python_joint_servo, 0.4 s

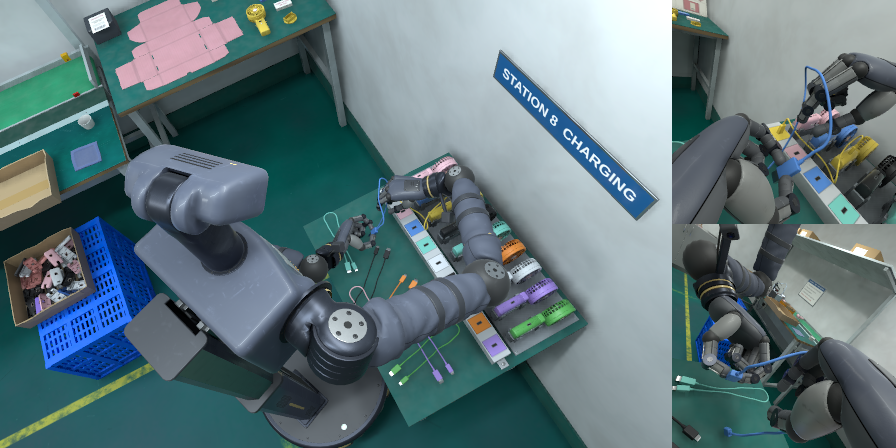R joints 64 23 -86 66 138 -76 -97, 451 -4 167, -31 36 -88, -49 74 47, 8, tips 15 30 124, 15 64 125, 6 43 74, -10 40 66, -21 39 59. L joints -1 18 -67 113 -58 -74 143, 391 -10 125, 66 -54 -52, -65 -75 -6, 4, tips 18 -33 106, 19 -59 108, 7 -45 63, -10 -43 56, -22 -42 51. Torso joints 814. Base. Camera 19 -386 1224, 26 39 -88, 65 -75 -14
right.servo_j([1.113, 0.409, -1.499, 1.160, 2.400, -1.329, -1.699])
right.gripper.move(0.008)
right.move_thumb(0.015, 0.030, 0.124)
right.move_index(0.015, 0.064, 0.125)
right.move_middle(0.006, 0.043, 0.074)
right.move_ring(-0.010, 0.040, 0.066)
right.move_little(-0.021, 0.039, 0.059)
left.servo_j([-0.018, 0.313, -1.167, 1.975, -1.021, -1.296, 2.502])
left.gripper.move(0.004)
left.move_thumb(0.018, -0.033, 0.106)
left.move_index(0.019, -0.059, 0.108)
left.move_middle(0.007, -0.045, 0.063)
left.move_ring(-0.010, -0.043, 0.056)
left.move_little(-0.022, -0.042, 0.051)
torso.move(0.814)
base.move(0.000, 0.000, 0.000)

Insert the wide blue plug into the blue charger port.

right.servo_j([1.102, 0.271, -1.521, 1.005, 2.386, -1.415, -1.688])
right.gripper.move(0.009)
right.move_index(0.015, 0.063, 0.125)
right.move_middle(0.006, 0.043, 0.075)
left.servo_j([-0.034, 0.451, -1.060, 2.023, -0.757, -1.080, 2.667])
left.gripper.move(0.000)
left.move_thumb(0.018, -0.038, 0.103)
left.move_index(0.020, -0.051, 0.103)
left.move_little(-0.021, -0.041, 0.051)
